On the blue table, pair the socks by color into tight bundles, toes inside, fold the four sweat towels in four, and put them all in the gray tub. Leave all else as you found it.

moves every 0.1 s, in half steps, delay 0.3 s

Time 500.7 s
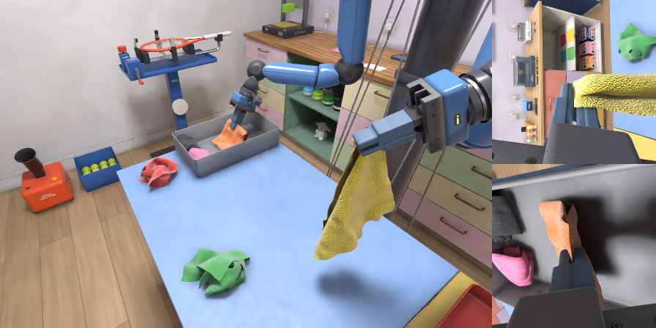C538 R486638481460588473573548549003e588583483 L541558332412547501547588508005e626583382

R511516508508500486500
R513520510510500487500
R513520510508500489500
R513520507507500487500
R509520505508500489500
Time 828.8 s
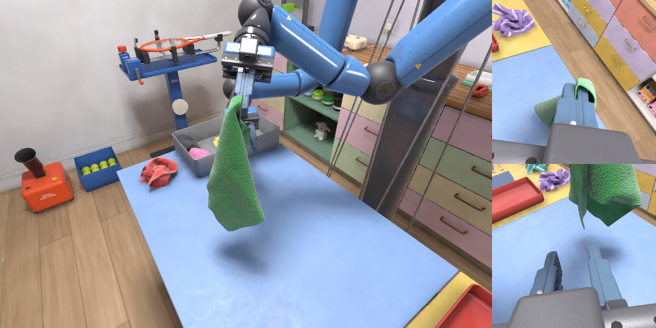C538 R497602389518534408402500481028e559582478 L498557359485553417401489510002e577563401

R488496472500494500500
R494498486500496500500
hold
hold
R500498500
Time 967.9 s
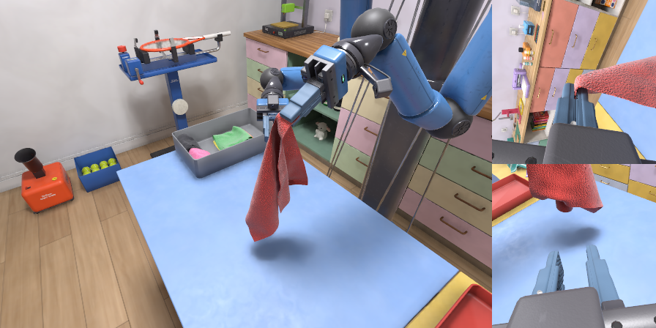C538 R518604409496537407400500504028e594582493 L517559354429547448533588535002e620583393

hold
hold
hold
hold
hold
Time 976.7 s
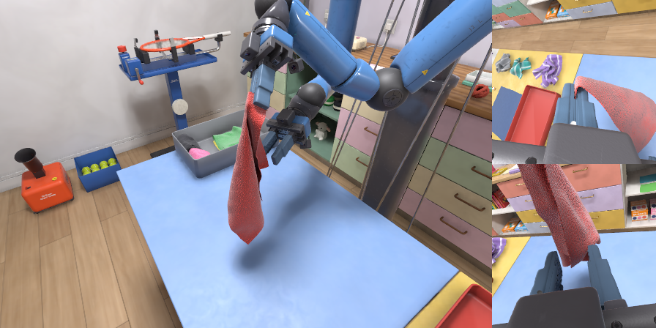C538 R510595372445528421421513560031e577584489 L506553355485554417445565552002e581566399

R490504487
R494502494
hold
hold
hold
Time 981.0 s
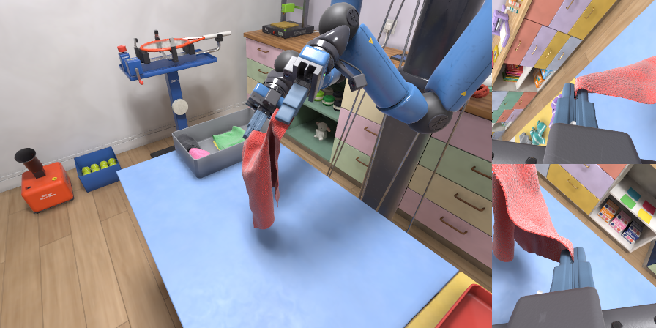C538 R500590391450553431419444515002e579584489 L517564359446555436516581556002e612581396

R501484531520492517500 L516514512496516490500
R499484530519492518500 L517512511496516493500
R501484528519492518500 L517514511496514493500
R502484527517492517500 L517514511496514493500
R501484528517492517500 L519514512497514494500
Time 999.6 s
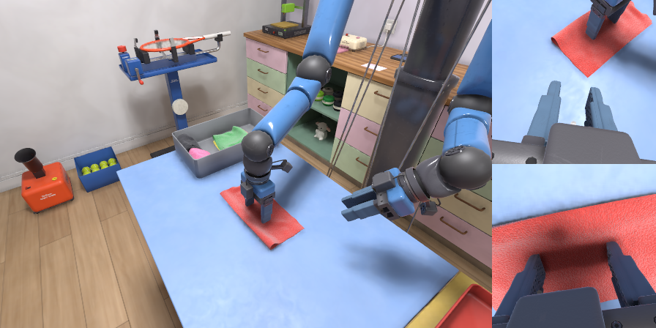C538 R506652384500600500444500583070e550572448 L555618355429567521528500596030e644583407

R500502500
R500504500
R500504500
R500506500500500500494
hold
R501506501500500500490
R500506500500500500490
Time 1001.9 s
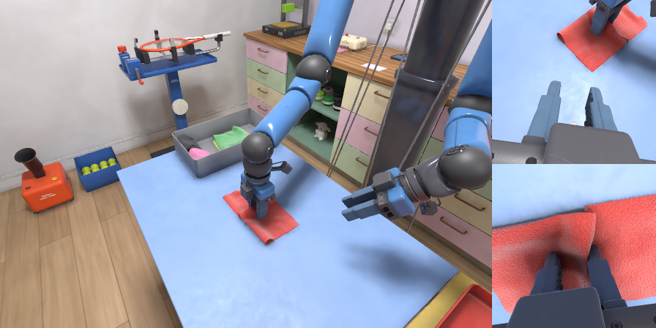C538 R506653384499600500444500583031e549572447 L555618355429567521528500596030e644583407

R501506501500500500490
R500508503500500500490
R500508503500500500490
hold
R501506501500500500491
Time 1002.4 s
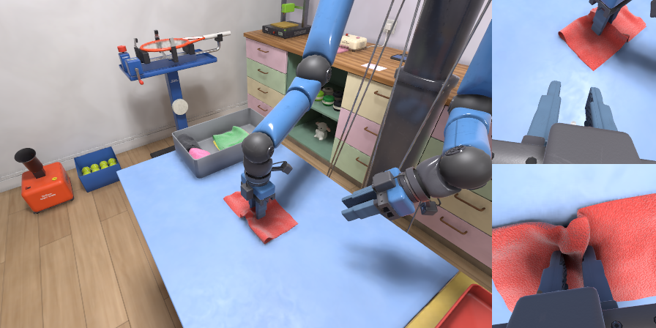C538 R506653384499600499444500583021e549572447 L555618355429567521528500596030e644583407

R501506501501500499494
R501506501501500499495
hold
L500500500
hold
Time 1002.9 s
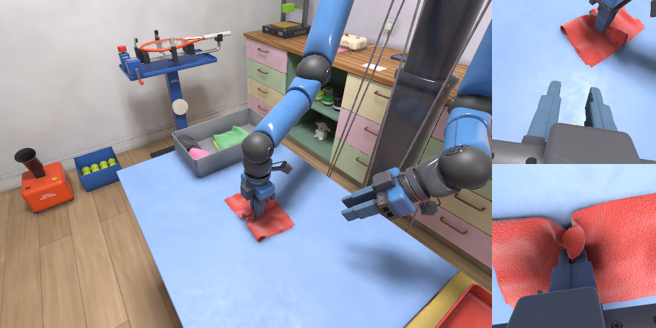C538 R506653384500600500444500583004e549572447 L555618355429567521528500596030e644583407

R501506501500500500490
R500498500
R501492501
R501486501
R503480503
R503476503
R503474503
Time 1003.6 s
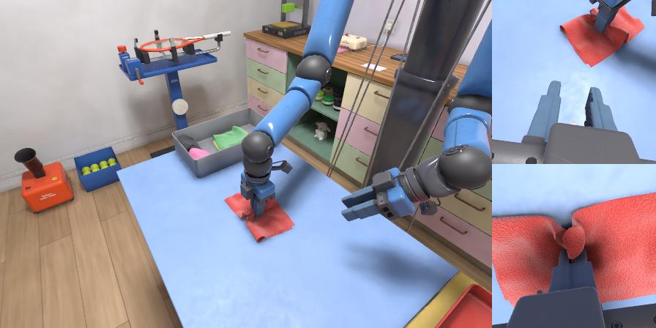C538 R506652384500600500444500583004e550572448 L555618355429567521528500596030e644583407

R501472501
R500472500
R500474500
R500474503
R500476503
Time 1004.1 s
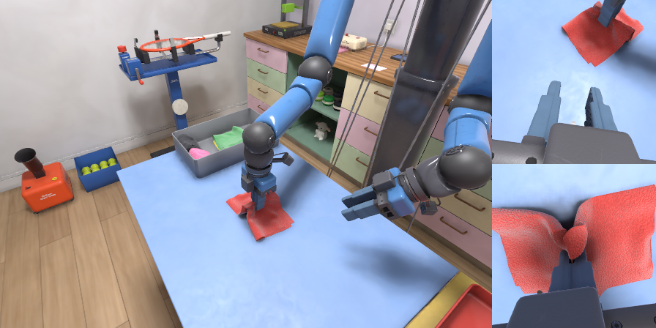C538 R506644385500600500444500583004e551574450 L555618355429567521528500596030e644583407

R501480501
R501486501
hold
hold
hold
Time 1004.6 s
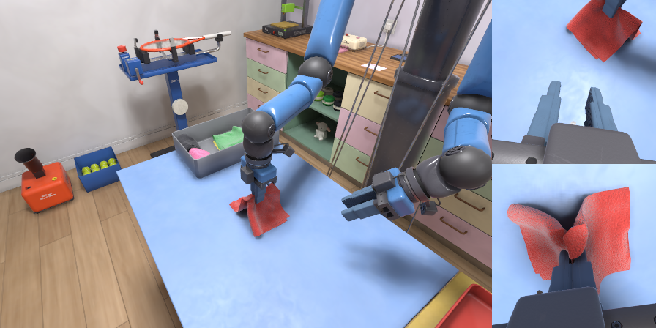C538 R506638385500600500444500583004e552574451 L555618355429567521528500596030e644583407

hold
R501484504499504499500
R502470510497506500500
R503460514496508501500
R505454515494508500500
R505450518496508499500
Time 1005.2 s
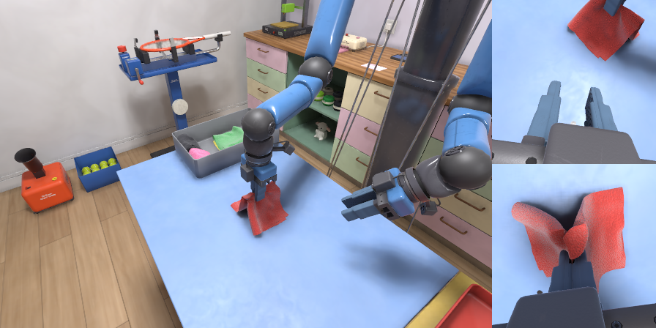C538 R507635386500600499446501584004e552575452 L555618355429567521528500596030e644583407

R502448518496510499500
R502450518494512500500
R502452518494512500500
R499460518494512500500
R498468520494512500500
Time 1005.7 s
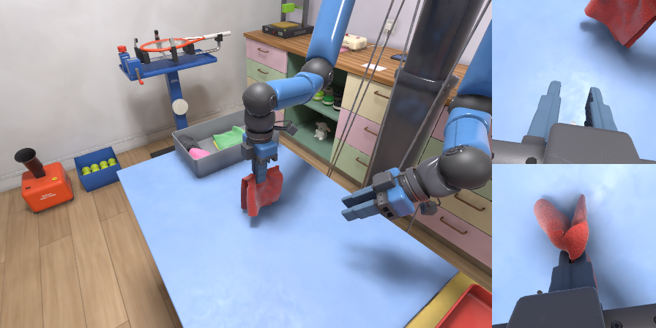C538 R507621391499600493454506589004e555577458 L555618355429567521528500596030e644583407

R495472520496514501500
R492474523496516501500
R489478526496518501500
R488478527496520501500
R486478529494522500500
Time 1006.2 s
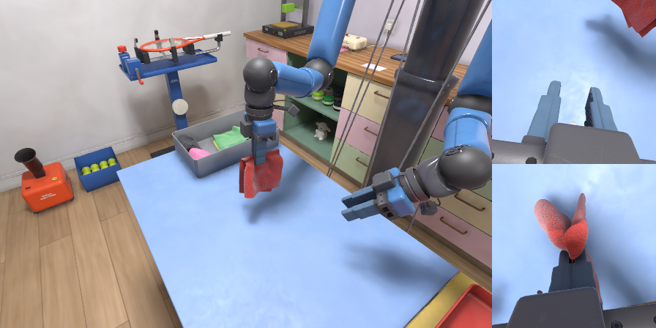C538 R507612396497599489464510593004e556579462 L555618355429567521528500596030e644583407

R485480530494524500500
R485482533494524503500
R484482534494524503500
R484482534494526503500
R482484533494526503500
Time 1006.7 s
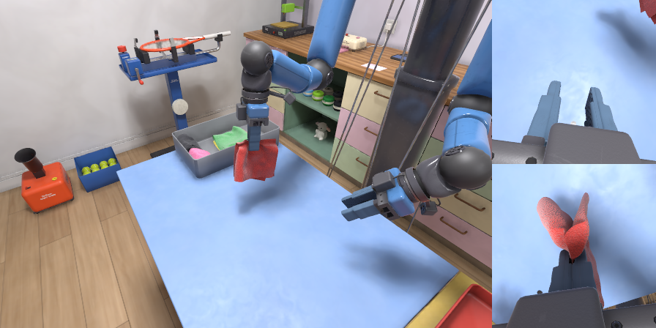C538 R503606404494599484484514598004e557580467 L555618355429567521528500596030e644583407

R482484533493524502500
R482486533494524500500
R482486530496522501500
R485488527496520501500
R486488526496520501500
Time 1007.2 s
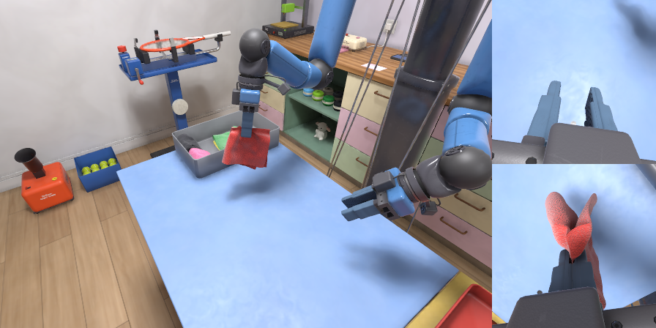C538 R497601414487597480509521597004e559582471 L555618355429567521528500596030e644583407

R489490523496518501500
R490490519497514503500
R492492514497512503500
R495496509
hold
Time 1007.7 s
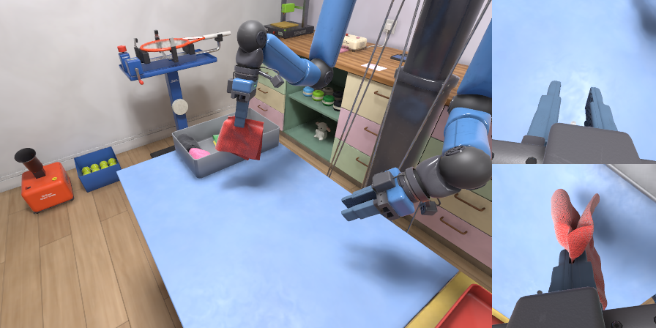C538 R494598421482596479525525594004e560582474 L555618355429567521528500596030e644583407

hold
hold
hold
hold
R493498510499506499500
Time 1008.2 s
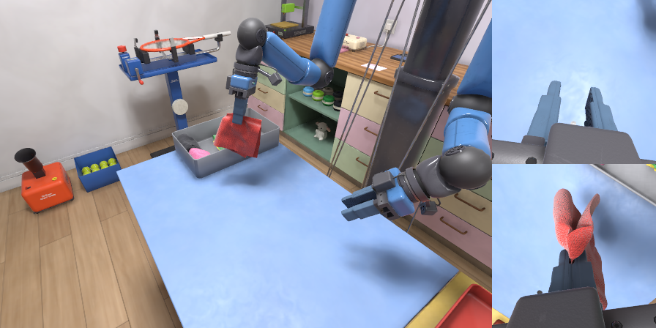C538 R493598422480596479527526593004e560582474 L555618355429567521528500596030e644583407

R486496520497512497500
R482496527496516499500
R481498531496520499500
R478498534496522499500
R477496536496522499500
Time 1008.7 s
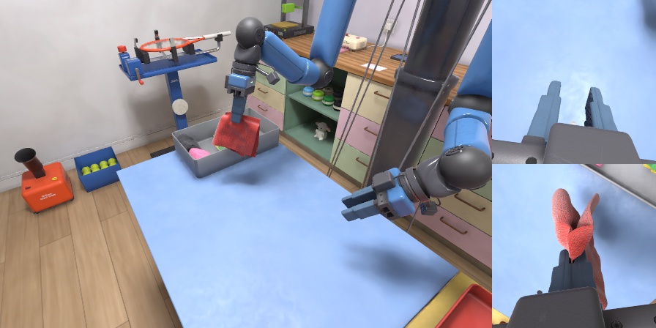C538 R490597425480596479534527590004e560582475 L555618355429567521528500596030e644583407

R475496537497524497500
R472496540497526497500
R471496542494526497500
R471496542494524497500
R471498542496524499500
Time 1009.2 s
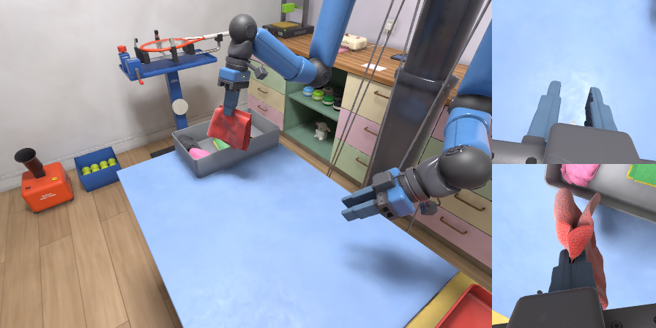C538 R483597436477595480554530579004e558582477 L555618355429567521528500596030e644583407

R471498542496524499500
R472496540496522499500
R474496539496520499500
R474498539496516499500
R474502536497512500500
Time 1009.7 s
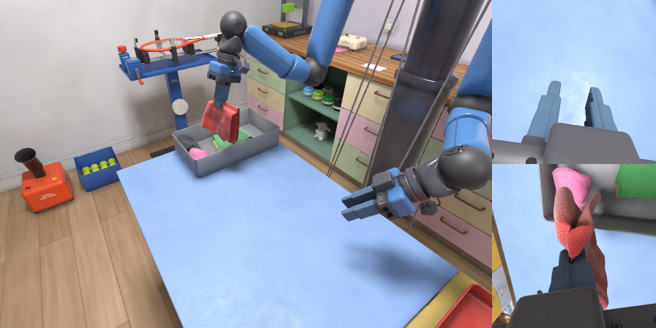C538 R476596446475595480570532564004e555582479 L555618355429567521528500596030e644583407

R472512537497510503500
R471522539497506506500
R472534537496504507500
R474542533496502507500
R479544524496502507500
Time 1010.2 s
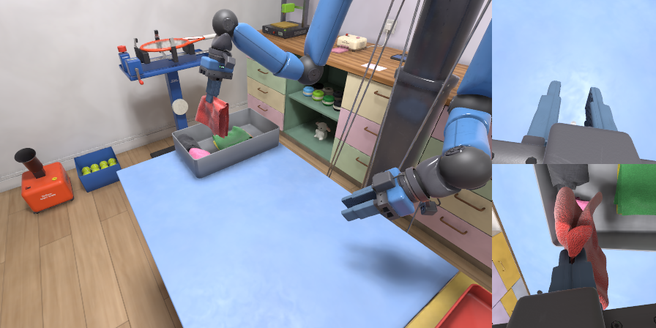C538 R468598457472594480577534554004e553581482 L555618355429567521528500596030e644583407

R488540513495504509500
R494536506492502511500
R499534501490502516500
R501532499489502517500
R501530501489500517500
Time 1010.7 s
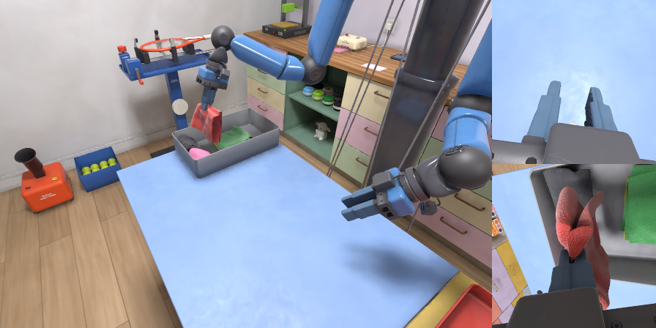C538 R463609463465591476575542551004e559583484 L554618355429567521528500596030e644583407

R500526500489500517500
R500520500490500513500
R500510500496500507500
hold
hold
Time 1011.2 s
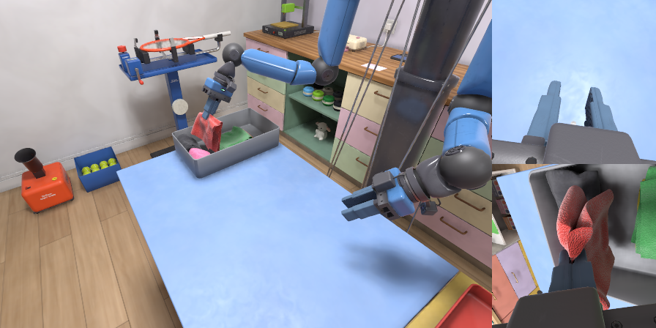C538 R463618463451581467567559545004e570584485 L555618355429567521528500596030e644583407

hold
hold
hold
R500504500496500504500
R499508499492500509500
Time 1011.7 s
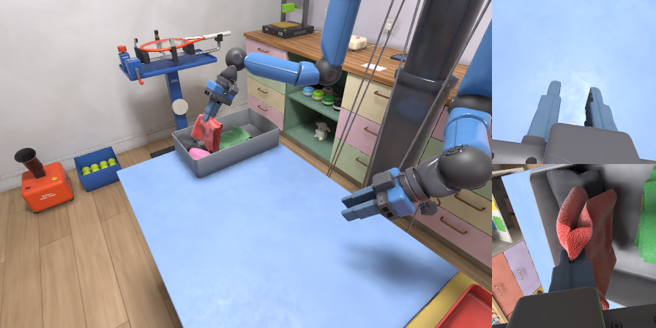C538 R463618463450580467567560545004e571584485 L555618355429567521528500596030e644583407

R497512497490500513500
R497512497490500516500
R499514499490500513500
R497516500492500511500
R500518500495500509500
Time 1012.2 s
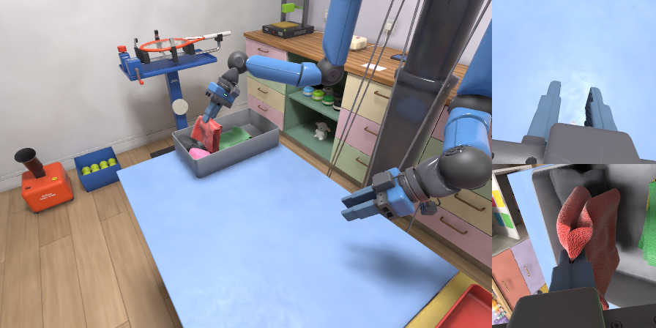C538 R462621463444573462561568541004e575584485 L555618355429567521528500596030e644583407

R501520501
R504520504
R509520505
R513516507
R516512510501500499500
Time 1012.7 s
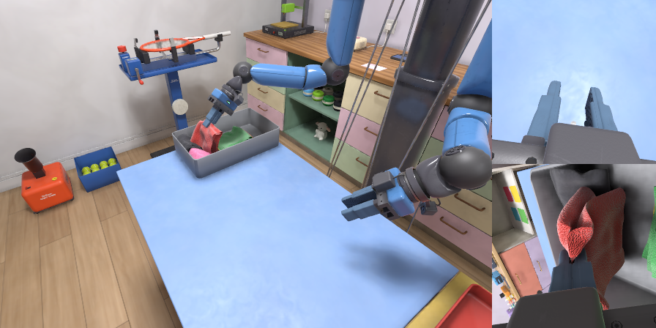C538 R462626463440568459557573538004e577584485 L555618355429567521528500596030e644583407

R519506512504500496500
R520504514503500494500
R520504514504500493500
R519502512504500493500
R519502512505500491500
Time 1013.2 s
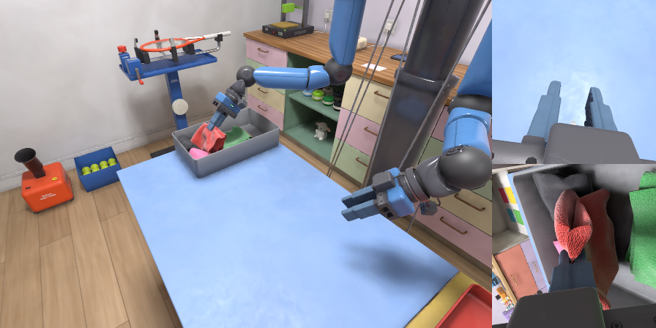C538 R466629466441570460558571539004e581584485 L555618355429567521528500596030e644583407

R517502511505500491500
R513500510504500493500
R510500507503500494500
R507500504
hold
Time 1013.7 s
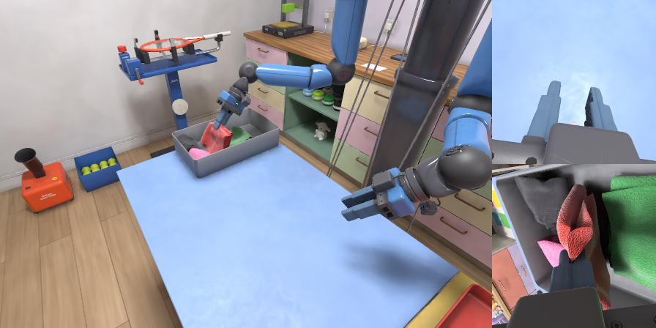C538 R471630469447576463563565542004e582584485 L555618355429567521528500596030e644583407

hold
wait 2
R504500504501500499500
R511500508504500496500
R514502511506502494500
R519502512506502494500
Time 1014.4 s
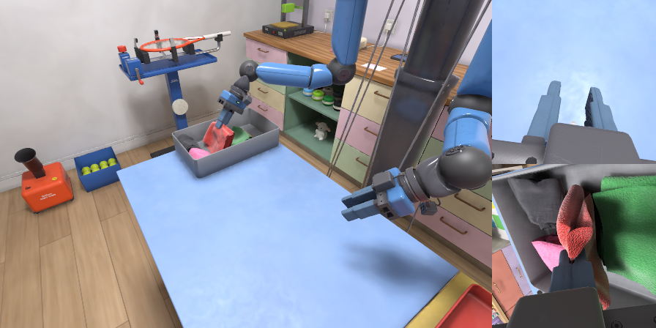C538 R472630470448578464565563543004e582584485 L555618355429567521528500596030e644583407

R519502512507500493500
R519504512507500490500
R519508512507500490500
R520510514507500490500
R520512514507500487500
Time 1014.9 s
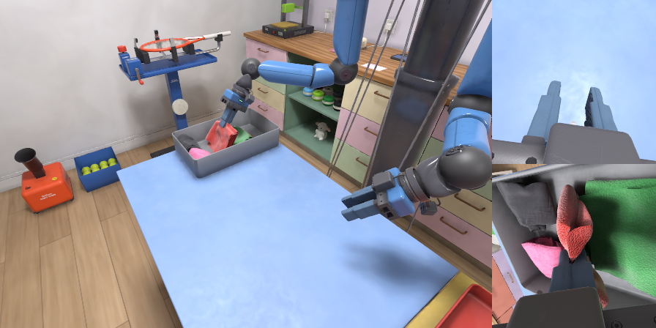C538 R477630473453583469568556546004e584584485 L555618355429567521528500596030e644583407

R519514512507500487500
R516516512508500489500
R516518510508500489500
R516518510508500489500
R517518511508500489500
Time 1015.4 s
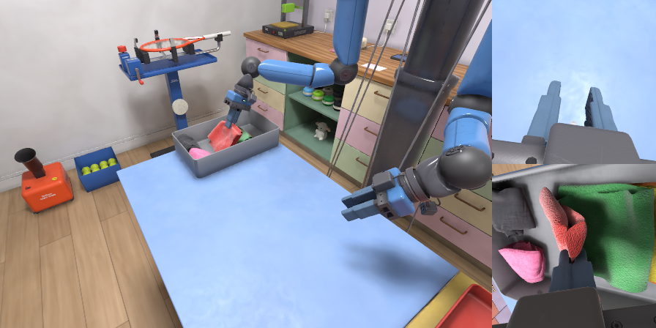C538 R482634477462589475574546550004e584584485 L555618355429567521528500596030e644583407

R516516510508500489500
R513514510508500489500
R510512507505500489500
R507510504505500491500
R501506501
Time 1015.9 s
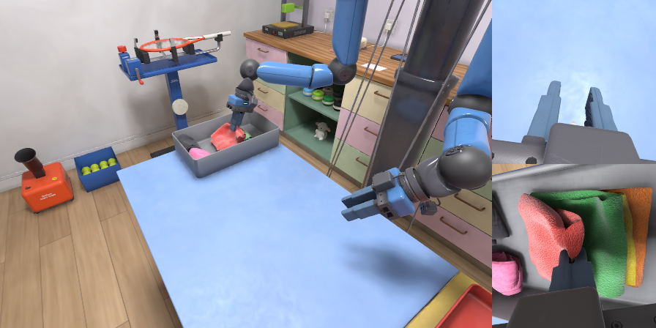C538 R487639480473595483578532553004e582584485 L555618355429567521528500596030e644583407

hold
hold
hold
hold
R503500503500500497510
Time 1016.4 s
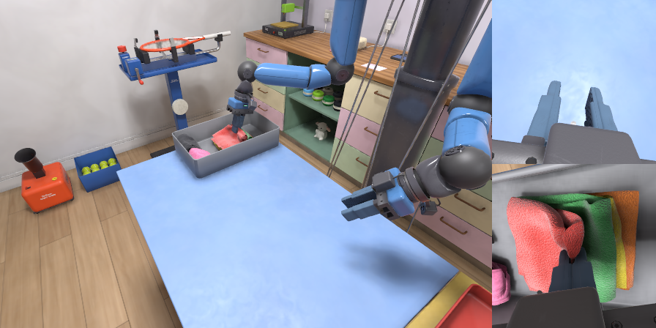C538 R487641480476596485579528554004e581584485 L555618355429567521528500596030e644583407

R506498503503502494500
R506498503504502493500
R506498503504500493516
R506498503504500493500
R507498504504500493511
R509496505505500491500
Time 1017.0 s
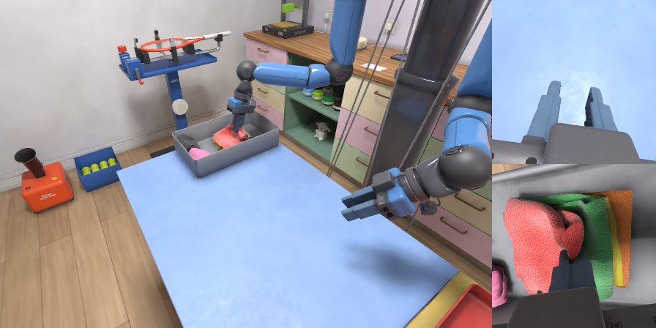C538 R489640481481597487581523554014e580584485 L555618355429567521528500596030e644583407

R510494507507500490500
R513490510508500489500
R517484511508500486505
R516478510508500486500
R511472508507498490500
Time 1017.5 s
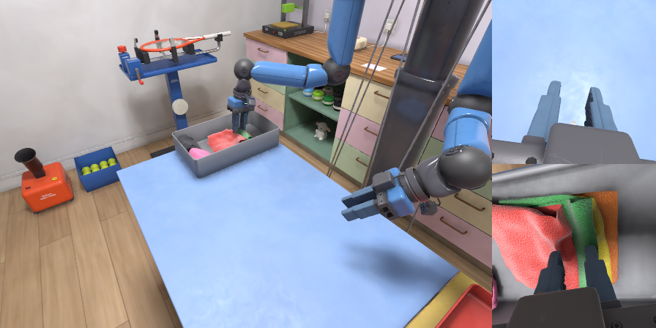C538 R491639483489599493583513555025e577584485 L555618355429567521528500596030e644583407

R507458504
R506448497499496501504
R506448494497494503500
R504454493497492503500
R503462486499490504500
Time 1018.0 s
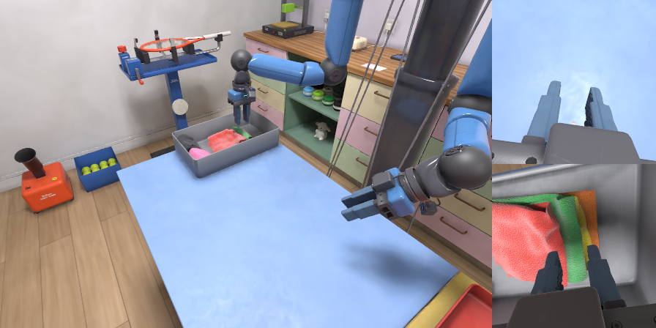C538 R494629484496600497582505557034e575584485 L554618355429567521528500596030e644583407

R501470479499486504503
R500474475499484504500
R498474470497482506500
R497476466497482506500
R497480466499482504500
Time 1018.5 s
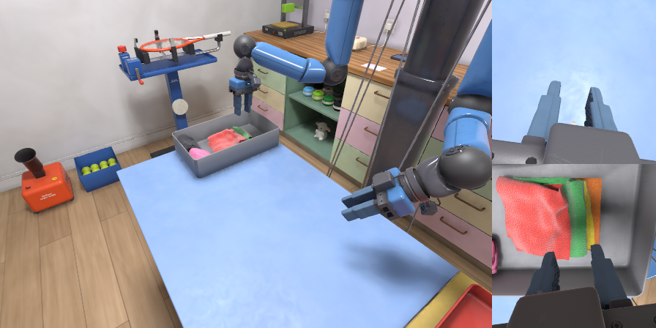C538 R495619480492600495575509566037e576584485 L555618355429567521528500596030e644583407

R497482466499482504500
R497484469497484506503
R498486473499486504500
R500490480500490503500
R498494490
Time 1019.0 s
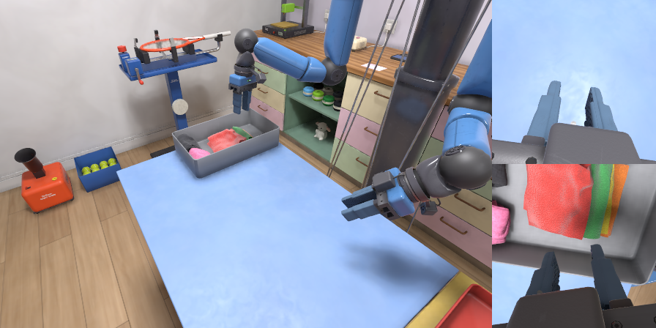C538 R494613470488599491562514577037e575584485 L555618355429567521528500596030e644583407

R500498497499498501500
R500500500
hold
hold
hold
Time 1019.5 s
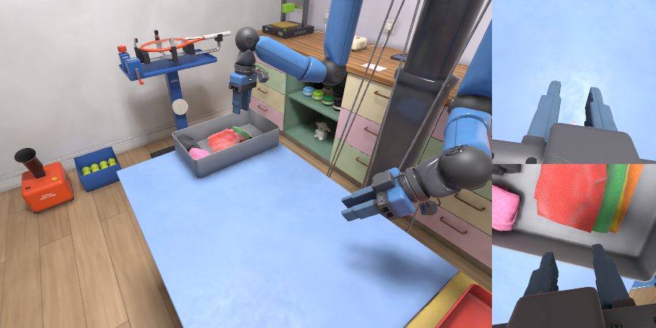C538 R494612468487599490558516580040e574584485 L555618355429567521528500596030e644583407

R504492484500496506506 L504492496500496500507
R508486469500490511512 L505486491500492500514
R511482460500484514500 L508482489500490500500
R512480456502482516518 L510478487500488500521
R512478450500482517500 L510476484500488500500
R512478447500482517513 L510476484500488500513
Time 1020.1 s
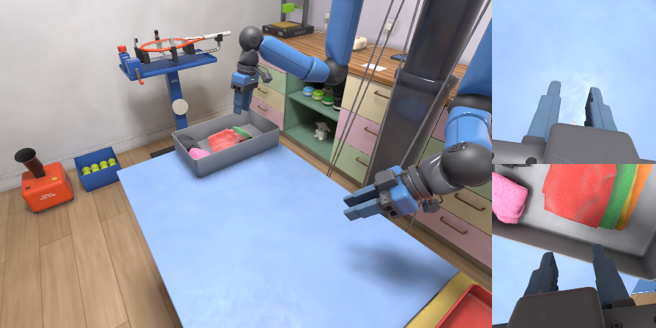C538 R495609461479597489549520585044e577584486 L556615353428567516522500598038e644583408

R513476446500480520500 L510476484500486500500
R513476446500478520506 L510474484500486500507
R513476443500478520500 L512474484500486500500
R513476440499478521506 L512474484500484500507
R514476442500480520500 L511474483500484500500
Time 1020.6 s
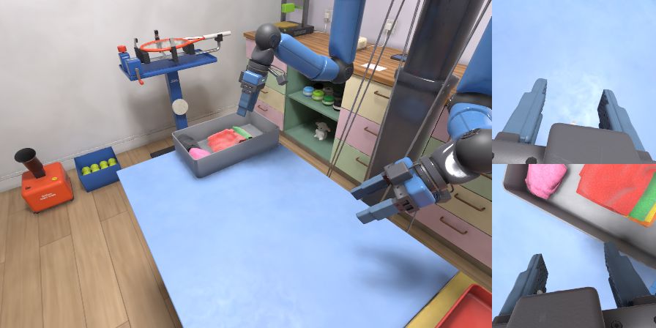C538 R499603447466593486530525592070e582584489 L558609349426567508510500599065e645583410

R515474445500480520506 L511474483500486500508
R512474445499480518500 L510474484500486500500
R512478447499480518506 L510476484500486500507
R512478450500480517500 L510478484499488501500
R510480455500482517506 L510478487499488501507
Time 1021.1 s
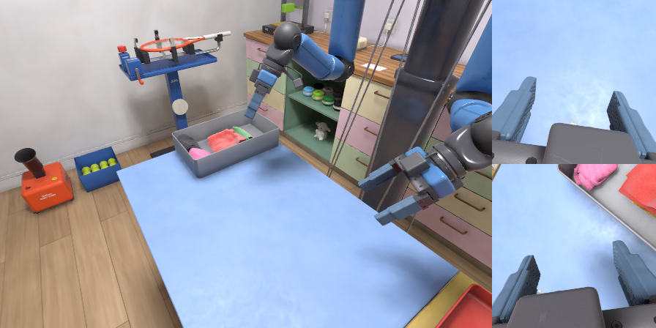C538 R502596431452585478506528596082e583584492 L562602344426567497496500600080e645582412

R509482459500484514500 L508480489500490500500
R508486466500488511500 L505484491500492500500
R505490480499494507500 L503492494
L501498499500498500500
R500500500 L500498500
